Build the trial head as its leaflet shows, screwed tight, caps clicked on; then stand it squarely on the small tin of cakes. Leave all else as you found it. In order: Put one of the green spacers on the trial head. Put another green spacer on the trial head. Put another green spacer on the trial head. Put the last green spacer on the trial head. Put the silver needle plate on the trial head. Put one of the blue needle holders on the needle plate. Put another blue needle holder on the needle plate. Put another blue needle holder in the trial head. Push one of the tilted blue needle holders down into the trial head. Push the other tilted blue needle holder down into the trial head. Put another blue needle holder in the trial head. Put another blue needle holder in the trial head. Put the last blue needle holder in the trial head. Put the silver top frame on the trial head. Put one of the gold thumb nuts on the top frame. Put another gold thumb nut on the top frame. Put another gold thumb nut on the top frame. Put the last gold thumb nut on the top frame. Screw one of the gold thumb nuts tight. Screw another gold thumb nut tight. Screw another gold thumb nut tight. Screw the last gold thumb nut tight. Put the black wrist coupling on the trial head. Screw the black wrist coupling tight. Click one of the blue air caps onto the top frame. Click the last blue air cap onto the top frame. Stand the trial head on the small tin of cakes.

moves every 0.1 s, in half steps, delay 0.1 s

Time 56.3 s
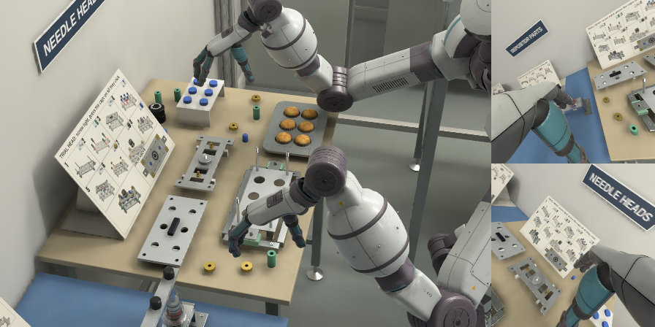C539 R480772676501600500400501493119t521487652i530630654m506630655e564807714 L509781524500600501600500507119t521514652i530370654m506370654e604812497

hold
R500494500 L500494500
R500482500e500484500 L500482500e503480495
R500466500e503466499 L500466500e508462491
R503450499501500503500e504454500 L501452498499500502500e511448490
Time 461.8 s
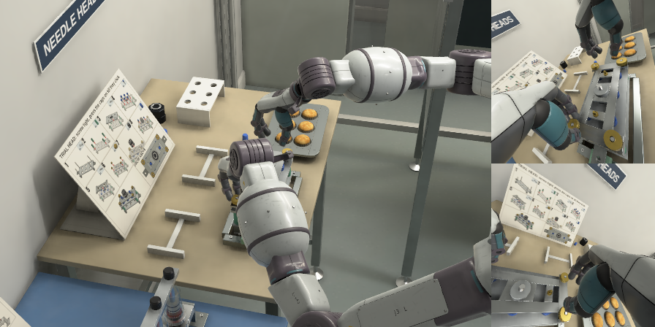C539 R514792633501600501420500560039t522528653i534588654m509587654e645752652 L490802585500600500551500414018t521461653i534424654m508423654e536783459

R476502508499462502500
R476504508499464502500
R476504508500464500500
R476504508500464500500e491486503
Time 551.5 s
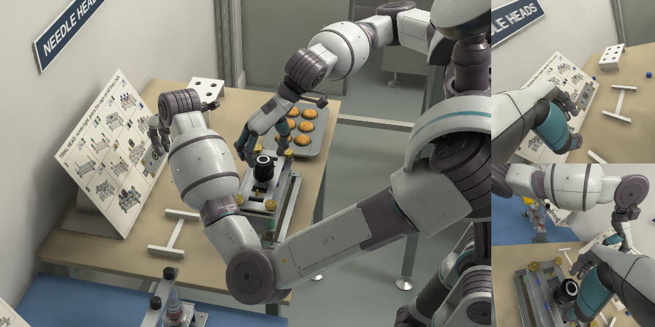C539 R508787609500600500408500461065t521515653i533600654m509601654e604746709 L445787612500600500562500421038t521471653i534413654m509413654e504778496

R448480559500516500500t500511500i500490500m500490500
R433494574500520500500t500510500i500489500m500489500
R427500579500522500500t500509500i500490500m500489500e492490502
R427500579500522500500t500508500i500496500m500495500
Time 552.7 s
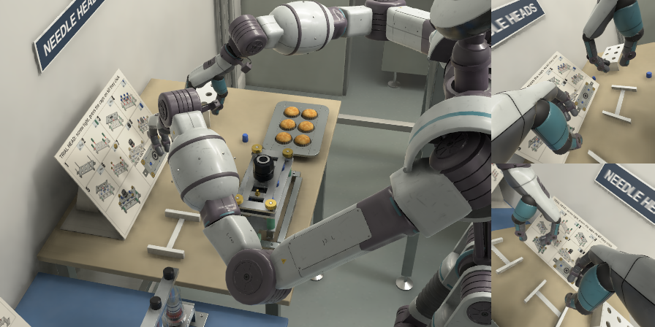C539 R466782655501600500400501504024t522536653i534581655m509581654e594742707 L445787612500600500562500421038t521471653i534413654m509413654e504778496

R428500578501522503500
R428504578502522501500
R428504578502522501500t500499500
R427502577502522501500
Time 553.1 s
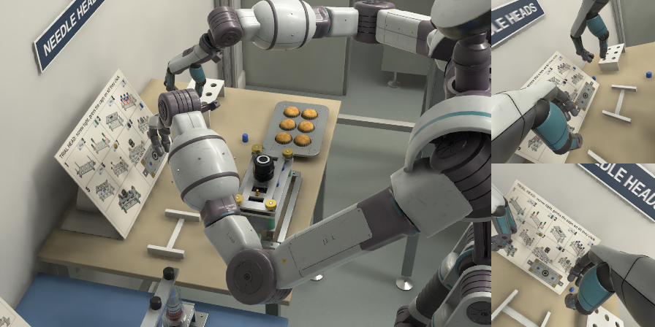C539 R451783672501600499402501520027t521535653i534582655m509582654e585742703 L445787612500600500562500421038t521471653i534413654m509413654e504778496

R427502577503522502500e446492477
R432506573503520502500e445490474
R445520560502516501500e457500475
R460534541502512504500e471508479
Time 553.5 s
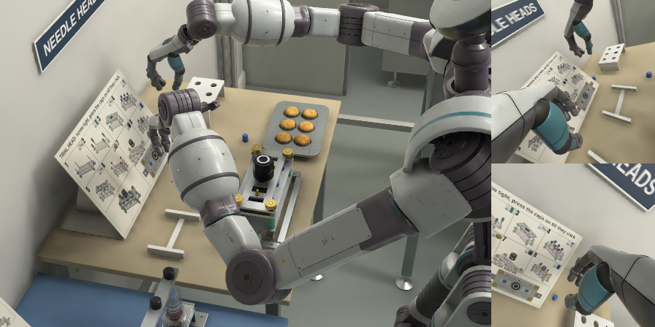C539 R435784689501600499407501536027t521534653i534582655m509582654e572741697 L445787612500600500562500421038t521471653i534413654m509413654e504778496

R481550519
R494546506
R500526500502500501500
hold
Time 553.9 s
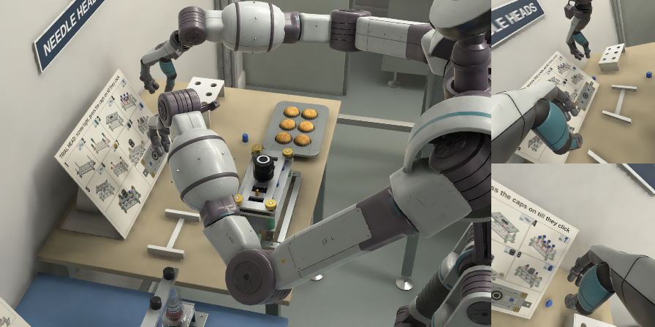C539 R430792695500600500409500541027t521534653i534582655m509582654e569744694 L445787612500600500562500421038t521471653i534413654m509413654e504778496

hold
R499502497
hold
hold
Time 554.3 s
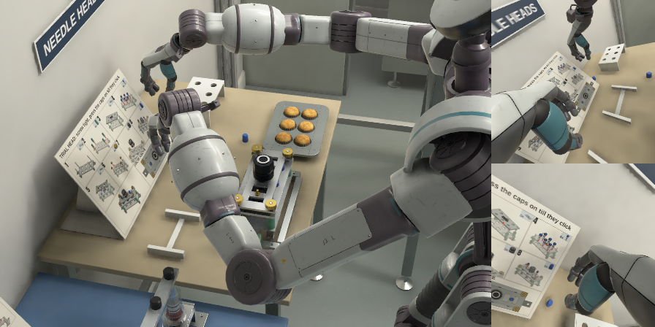C539 R430793694500600500409500541027t521534653i534582655m509582654e569744694 L445787612500600500562500421038t521471653i534413654m509413654e504778496

hold
hold
R500480500
R500468500
R497500498
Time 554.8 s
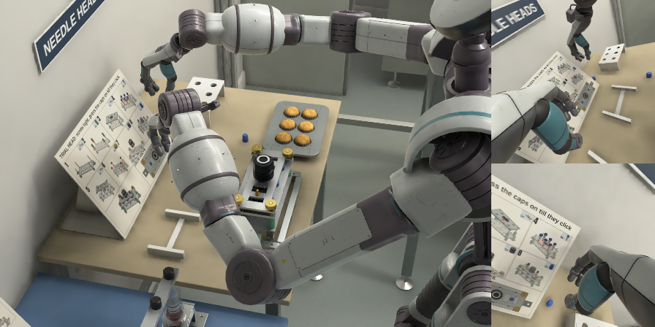C539 R430792694500600500409500541027t521534653i534582655m509582654e568744694 L445787612500600500562500421038t521471653i534413654m509413654e504778496

R496550495
R496588495
R497596501e501534487
R497600501e501532484
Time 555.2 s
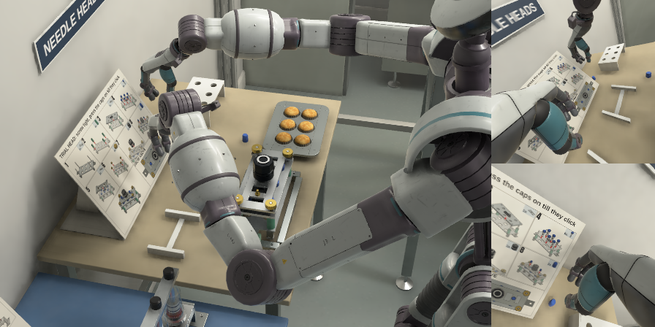C539 R429799694500600500409500541027t521534653i534582655m509582654e568747692 L445787612500600500562500421038t521471653i534413654m509413654e504778496

R501598498e500534481
R502588497e499534483
R500574500t500502500i500498500m500499500
R500556500t500505500i500495500m500495500
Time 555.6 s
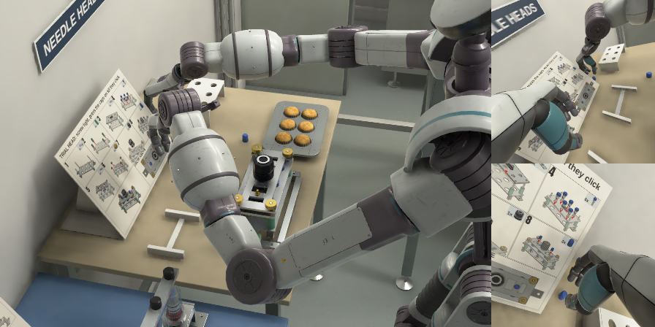C539 R429820694500600500409500541027t521534653i534582655m509582654e568754688 L445787612500600500562500421038t521471653i534413654m509413654e504778496

R500540500i500495500
R500520500t500504500i500494500m500495500
Rt500504500i500494500m500495500
R500500500t500504500i500494500m500495500
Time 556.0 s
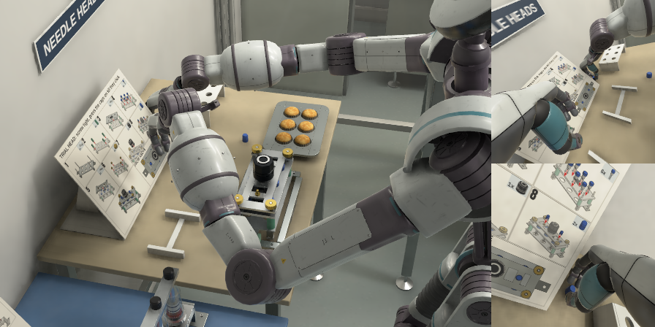C539 R429829694500600500409500541017t521539653i534576655m509577654e567758686 L445787612500600500562500421038t521471653i534413654m509413654e504778496

Rt500504500i500494500m500495500
Rt500499500i500494500m500495500
R500502500t500503499i500498499m500499499
Rt501509497i499497498m500498498
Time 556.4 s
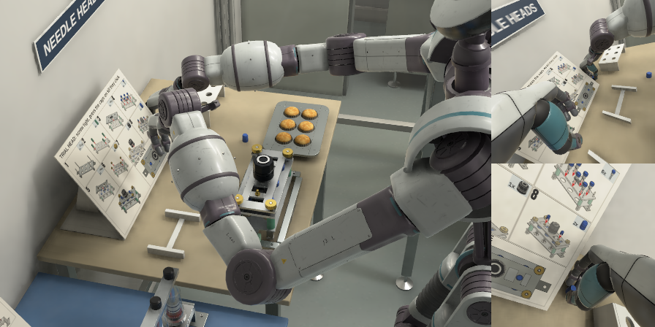C539 R429829694500600500409500541010t521541654i534570656m509572655e567758686 L445787612500600500562500421038t521471653i534413654m509413654e504778496

Rt502516495i499496497m500496497
Ri498494498
Rm499494498
hold
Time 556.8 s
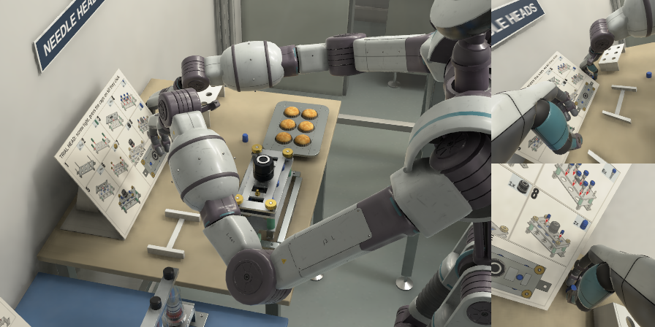C539 R429829694500600500409500541008t522543652i534570654m509572654e567758686 L445787612500600500562500421038t521471653i534413654m509413654e504778496

R501502503
hold
hold
hold
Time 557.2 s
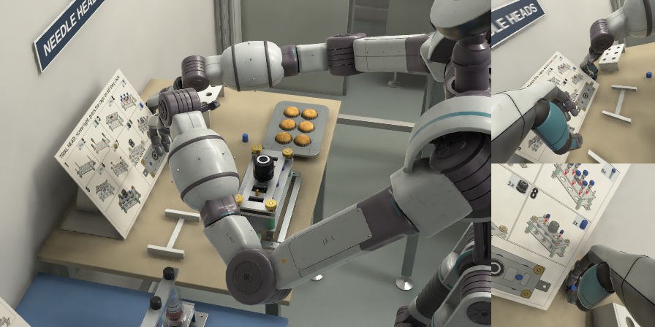C539 R429829694500600500409500541007t522543652i533570655m508572654e567758686 L445787612500600500562500421038t521471653i534413654m509413654e504778496

R500476500 L506500480
R500446500 L512498455
R500414500 L518496431500498500500
R501398498e502458523 L524494415
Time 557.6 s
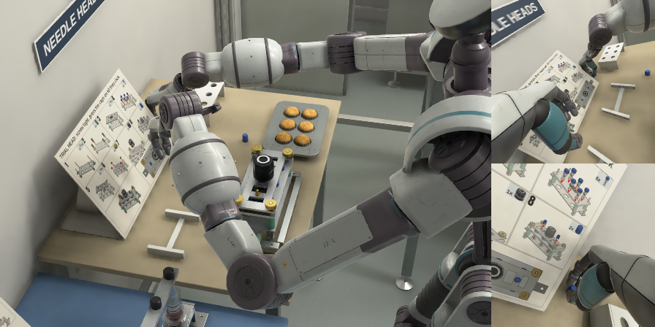C539 R429824694500600500409500541007t522543652i533570655m508572654e568756687 L446787607500600500562500421038t521471653i534413654m509413654e505779492

R502390497e499452523 L526498408501498498500
R501390498e499454521 L526498405
R504398493e501460517 L527498403498498499500
R510408485498496499500 L527498403498498499500
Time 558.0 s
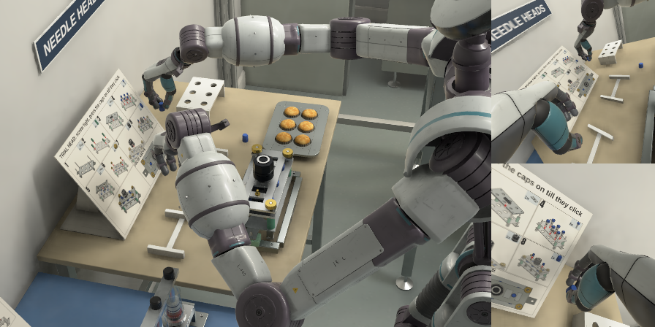C539 R429801694499600500409499541007t522543652i533570655m508572654e569747692 L451786588500600501563501422038t521471653i534413654m509413654e510781474

R523426467500492500500 L529498404
R538452448501486498500 L529498404499498497500
R553474429501482498500t501512496i499493497 L527496403
R560488418498480499500 L527494403498498499500
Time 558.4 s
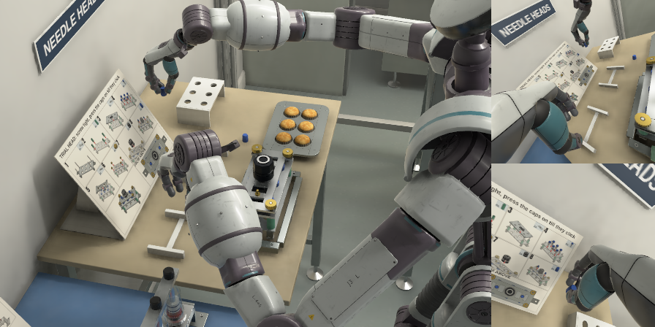C539 R434786687500600501406499535007t522543652i533570655m508572654e572742696 L458785567499600501564501423038t521471653i534413654m509413654e518781454

R566500412498478499500e544504524 L525498409498498499500
R566502409498478499500e541500522 L524498418
R566502409498478499500 L518498435499498497500
R566500409498476499500 L512498453
